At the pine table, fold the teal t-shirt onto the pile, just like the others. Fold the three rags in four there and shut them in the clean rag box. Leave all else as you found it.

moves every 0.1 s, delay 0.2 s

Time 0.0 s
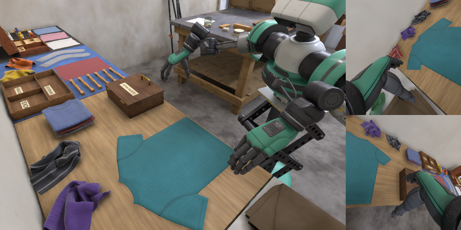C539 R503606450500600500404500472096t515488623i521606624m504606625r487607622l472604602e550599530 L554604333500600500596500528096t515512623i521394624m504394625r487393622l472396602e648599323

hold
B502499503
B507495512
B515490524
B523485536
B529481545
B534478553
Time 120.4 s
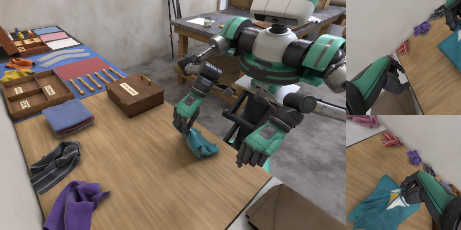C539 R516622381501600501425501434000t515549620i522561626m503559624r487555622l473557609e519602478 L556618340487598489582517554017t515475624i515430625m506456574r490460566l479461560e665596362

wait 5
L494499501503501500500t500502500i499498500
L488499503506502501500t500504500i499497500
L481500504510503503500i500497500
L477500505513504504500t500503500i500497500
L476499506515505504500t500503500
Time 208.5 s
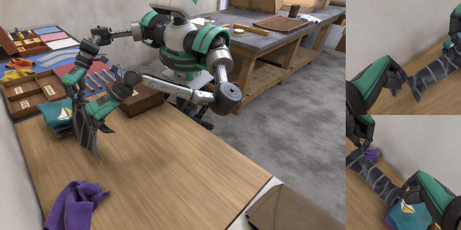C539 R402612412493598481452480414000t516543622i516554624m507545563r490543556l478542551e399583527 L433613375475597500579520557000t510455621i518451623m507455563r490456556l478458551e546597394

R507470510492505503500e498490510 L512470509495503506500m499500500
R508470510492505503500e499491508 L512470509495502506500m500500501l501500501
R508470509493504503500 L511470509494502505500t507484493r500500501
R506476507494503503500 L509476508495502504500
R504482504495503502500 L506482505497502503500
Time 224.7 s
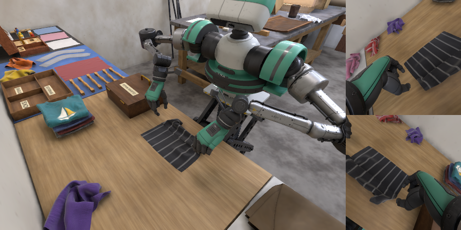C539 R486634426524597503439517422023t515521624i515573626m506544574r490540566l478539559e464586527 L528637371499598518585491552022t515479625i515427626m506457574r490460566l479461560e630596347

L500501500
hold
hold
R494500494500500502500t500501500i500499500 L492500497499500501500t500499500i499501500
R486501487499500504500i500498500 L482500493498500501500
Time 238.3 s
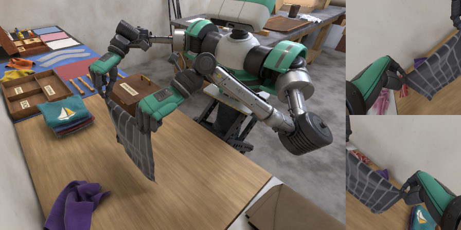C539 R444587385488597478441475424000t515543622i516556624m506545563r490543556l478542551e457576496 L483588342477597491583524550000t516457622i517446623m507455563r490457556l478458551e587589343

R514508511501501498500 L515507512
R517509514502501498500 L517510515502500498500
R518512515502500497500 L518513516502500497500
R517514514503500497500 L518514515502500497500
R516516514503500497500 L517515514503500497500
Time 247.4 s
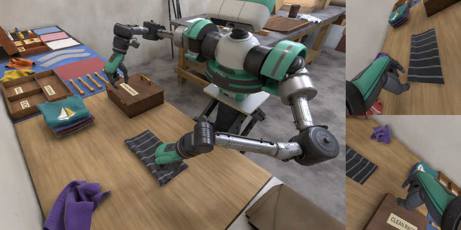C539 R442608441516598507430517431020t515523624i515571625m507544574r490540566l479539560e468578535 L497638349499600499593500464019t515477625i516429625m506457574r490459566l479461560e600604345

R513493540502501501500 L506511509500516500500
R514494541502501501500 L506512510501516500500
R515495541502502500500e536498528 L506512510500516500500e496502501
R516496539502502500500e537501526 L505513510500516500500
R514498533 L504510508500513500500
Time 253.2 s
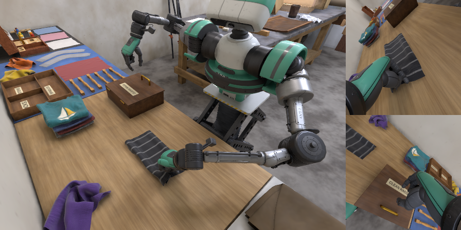C539 R452603476513598512426517435020t515523624i515571625m507544574r490540566l479539560e498575561 L501656358500600500567500425000t509443616i521470614m506455570r490460562l479460556e597611348

Lm500500497l500500498
Lt510479487m500500498r500500498
L500494501t508485492i502509493m500501499
L500485502t504501502i498491506m500503502r500500502l500500502
L497479504t501520508i496472513m500505504r500500506l500501506
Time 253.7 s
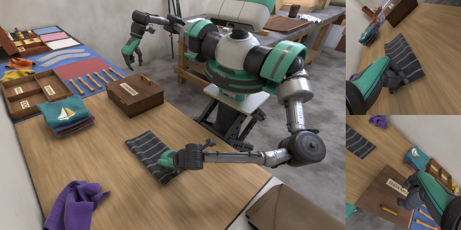C539 R452603476513598512426517435020t515523624i515571625m507544574r490540566l479539560e498575561 L501656358500600500567500425000t511439614i521473612m506452569r490460559l479460553e597611348

L494477507t500522507i496472512l500501505
L489479512t500525507i497471509m500502502r500500504l500500504
L486482517t502515504i499483505r500500502
L483487521t506512502i499488501m500500501
L482490522t505504501i500497500
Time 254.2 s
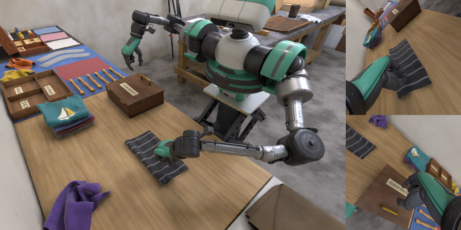C539 R452603476513598512426517435020t515523624i515571625m507544574r490540566l479539560e498575561 L497646362500600500567500425000t509463623i517442625m506456574r490460565l478461559e594608347

L480494524t503507501i499494500m501500500
L479498525t501502500i499499500
L477500528t501505500i499495500
L475499530t501500500i499499500e474498510
L474500532t500505500i499495500e472497512
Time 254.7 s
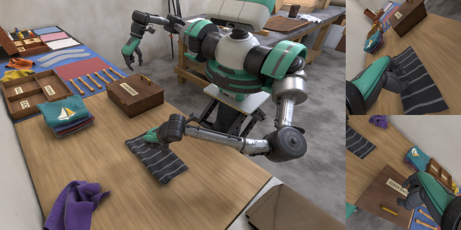C539 R452603476513598512426517435020t515523624i515571625m507544574r490540566l479539560e498575561 L486642374500600500567500425011t514472624i516435626m507456574r490460566l478461559e583608350

L473500533t500501500i499500499e471498514
L473500532t500505500i499495499
L474500531i500496500
L475504530499500499500
L476511528497500498500
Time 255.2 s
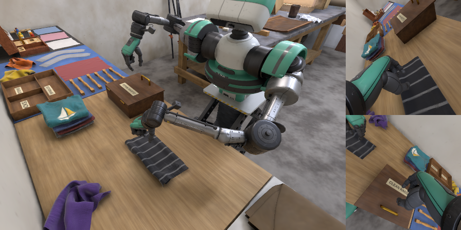C539 R452603476513598512426517435020t515523624i515571625m507544574r490540566l479539560e498575561 L471642391500600500566500425018t515476624i515430625m507456574r490460566l478461559e568607356

L480514523497500498500
L485513518498500499500m499500500
L492509510
hold
hold
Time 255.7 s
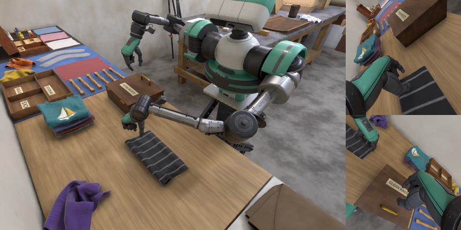C539 R452603476513598512426517435020t515523624i515571625m507544574r490540566l479539560e498575561 L461648403504600496566494425021t515478624i515428626m506456574r490460566l478461559e554606367

hold
L501503500
L501508499
L501510498
L501509498
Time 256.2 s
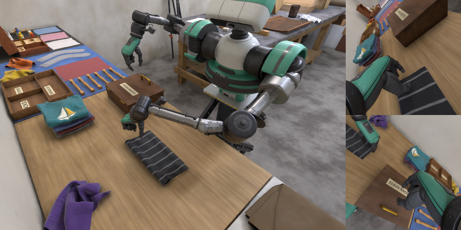C539 R452603476513598512426517435020t515523624i515571625m507544574r490540566l479539560e498575561 L461650403504600496566495425021t515478624i515428626m506456574r490460566l478461559e554607368

L502509499
L502509499
L501506499
hold
hold
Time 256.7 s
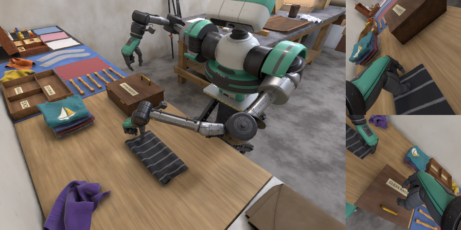C539 R452603476513598512426517435020t515523624i515571625m507544574r490540566l479539560e498575561 L461655402504600496566495425021t515478624i515428626m506456574r490460566l478461559e555609368

hold
L500500500
L500501500
L500503500
L501503500
L501503500
hold
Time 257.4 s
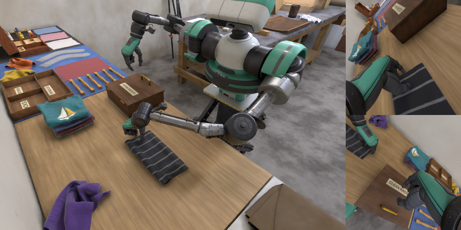C539 R452603476513598512426517435020t515523624i515571625m507544574r490540566l479539560e498575561 L461656402503600496566495425021t515478624i515428625m506456574r490460566l478461559e555610368

L501504500
hold
hold
Li499499500
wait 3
L501503499501499500500
L501503499502499501500
L501503499502500502500
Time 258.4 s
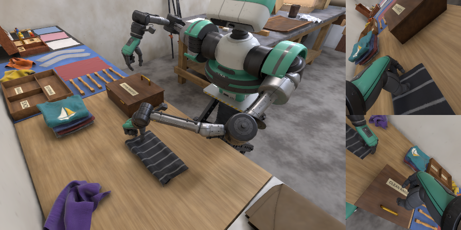C539 R452603476513598512426517435020t515523624i515571625m507544574r490540566l479539560e498575561 L461656402503600497566496425021t515478624i515428625m506456574r490460566l478461559e555610368

Li500498501
L500503499501500501500t501501500
hold
Li500499500
hold
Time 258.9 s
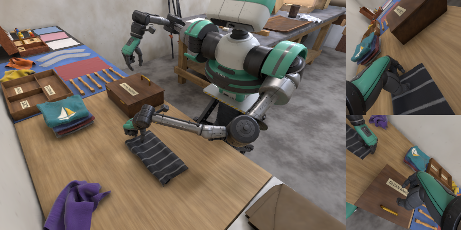C539 R452603476513598512426517435020t515523624i515571625m507544574r490540566l479539560e498575561 L461656402500600500567500426021t515478624i515427626m506456574r490460566l478461559e557612368

hold
Li500500499
hold
Lt501501501
Lt500499500i500501500
Lt501489498i501511498m500500498r500500499l501500499
Lt500499500i500500501m501500500r500500501l501500500
Lt501489498i501508499m500500499r500500499l500500499
Lt502478494i502519494m500500497r500500497l500500497
Lt503468488i504530487
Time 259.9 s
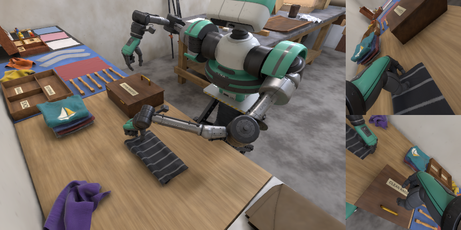C539 R452603476513598512426517435020t515523624i515571625m507544574r490540566l479539560e498575561 L461656402500600500567500426015t515474623i516431625m506456573r490460566l479461559e557612368

Lt503470487i504527487m500500497r500500497
L501502500t502482493i502517493m500500497r500500497l501499498
Lt501486495i499513495m500500497l501499498
Lt500492497i495508497m500500497r500500497l500499498
L500503500t501497500i491501500m500500497l500500498
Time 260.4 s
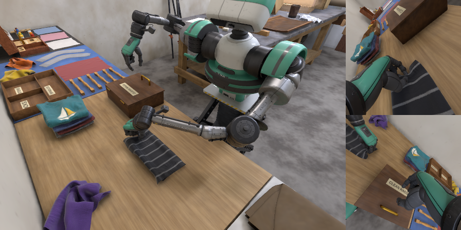C539 R452603476513598512426517435020t515523624i515571625m507544574r490540566l479539560e498575561 L461657402500600500567500426000t517458620i527447621m506456568r490460561l479460555e557612368

Lt504500501i496502500m500500497r500499497l500500498
Lt505501502i498500501m500500497l500499498
L500504499t505502502i499499501m500499498
L500504499i499498501m500499500
Lt504505502i499496502m500499504r500501502l500500501
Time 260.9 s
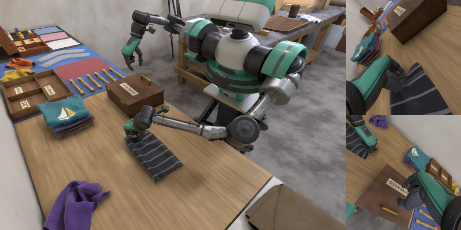C539 R452603476513598512426517435020t515523624i515571625m507544574r490540566l479539560e498575561 L461657402500600500567500426000t511460622i517445623m506456563r490459557l479459552e557612368

Lt503509502i498493502m500503506r500501506l501502506
L501504499t503510502i499492502m500501505l500502504
Lt503511502i499491502m500500503
L500504500t503510502i499492501m500500502r500500502l500500502
L500504500t501501501i499499500m500500505r500500503l501500503
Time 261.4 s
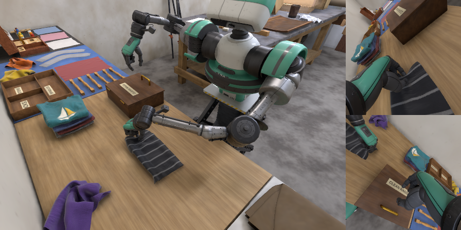C539 R452603476513598512426517435020t515523624i515571625m507544574r490540566l479539560e498575561 L461656402499600500567500426000t514464623i516441624m506457569r491460563l479460556e557612368

Lt501493499i500507498m500500502r500499501l501500501
L501504499t502484496i502516495m500499498r500499498l500500498
L501503500t503477491i504522491m500500497
Lt504473487i505525487m500500497r499500497l500500498
Lt504475488i505523488m500500497r499500497l501499498
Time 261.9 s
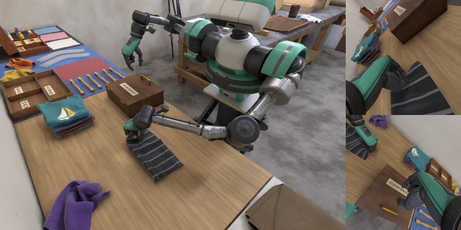C539 R452603476513598512426517435020t515523624i515571625m507544574r490540566l479539560e498575561 L461656402500600500567500426000t515461622i516445623m507456571r491459563l479460557e557612368

L500503500t505466481i507532481m500500497l501499498
Lt505465479i507533479m500500497r500499497l500499498
Lt505466481i507533480m500500497l500500498
Lt505468482i507531481m500500497r500499497l500500498
Lt506464479i508535478m500499498l500499498
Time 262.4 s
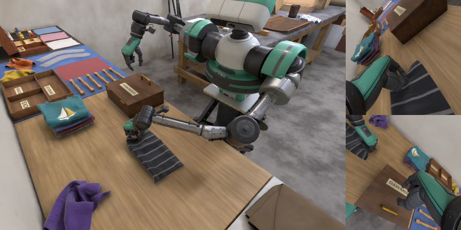C539 R452603476513598512426517435020t515523624i515571625m507544574r490540566l479539560e498575561 L461656402500600500567500426000t515460622i517445623m507456566r490459559l479459554e557612368

L501504500t506463477i508536476m500499498r500499498
Lt506462477
L500503500r500499499
Li508537476
L500504500
hold
hold
L500503500
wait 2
L501498500
L501493500
L500485499500500499500
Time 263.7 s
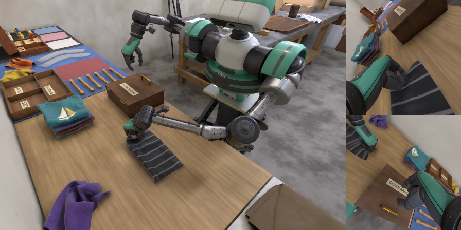C539 R452603476513598512426517435020t515523624i515571625m507544574r490540566l479539560e498575561 L461656402500600500567500426000t515459622i517445624m507455563r490457556l478458551e557612368

L501479499i508538475
L502477498500501500500
L503478497501501501500
L505478494502501501500
L508480491503500502500
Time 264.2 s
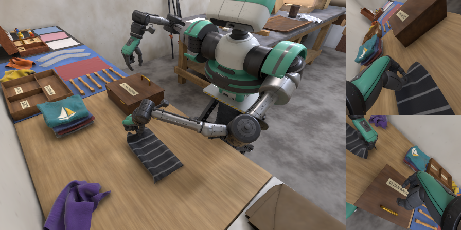C539 R452603476513598512426517435020t515523624i515571625m507544574r490540566l479539560e498575561 L462649401500600500566500425000t515459622i517445624m507455563r490457556l478458551e557609366

L509481488503500503500
L511483486503501502500
L512485486503501502500
L512487486504501503500
L512489484504501503500
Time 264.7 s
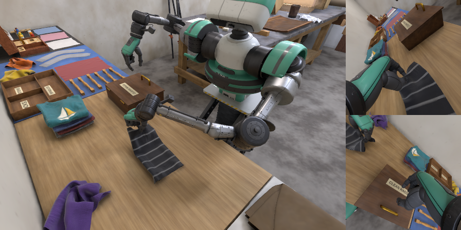C539 R452603476513598512426517435020t515523624i515571625m507544574r490540566l479539560e498575561 L466638397496600504566506425000t515459622i517445624m507455563r490457556l478458551e562608361

L513491483504501503500
L514493482504501503500e519501489
L514494483504501504500
L512495485504501503500
L509498489503501502500
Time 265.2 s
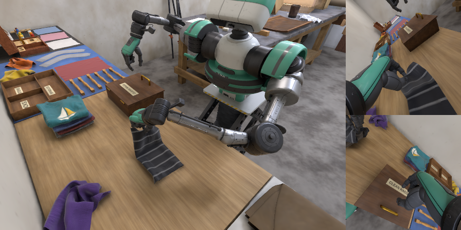C539 R452603476513598512426517435020t515523624i515571625m507544574r490540566l479539560e498575561 L473632388490599511564515424000t515459622i517445624m507455563r490457556l478458551e570609356

L504499494
hold
hold
hold
hold
